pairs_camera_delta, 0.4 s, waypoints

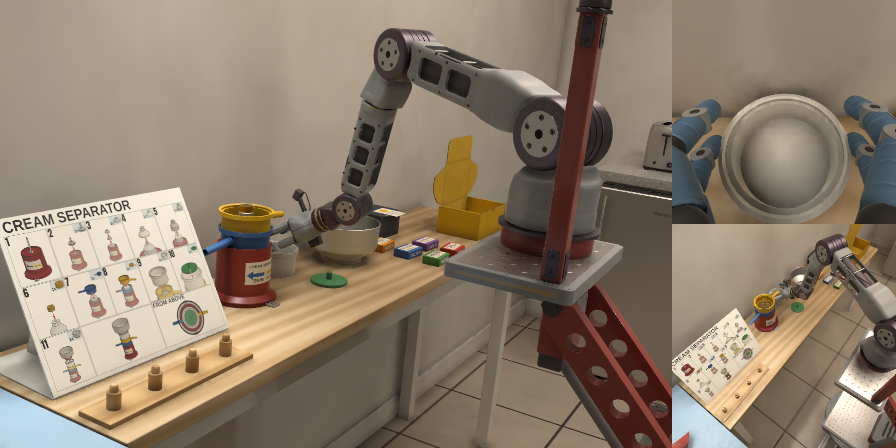R -157 43 1996, -78 34 53, 50 -17 85, 107, tips 18 -63 147, 18 61 147, -18 66 146, -18 -66 146. Base. Camera 624, 8 -97 -25

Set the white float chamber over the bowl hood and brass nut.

position x=+6 y=-16 z=-1 grip=+2 thumb thumb_x=+0 thumb_y=-1 thumb_z=+0 index index_x=+0 index_y=+2 index_z=-1 middle middle_x=+0 middle_y=-6 middle_z=+1 ring ring_x=+0 ring_y=+6 ring_z=+1 | base forward=+0 left=+0 turn_left=+0.0
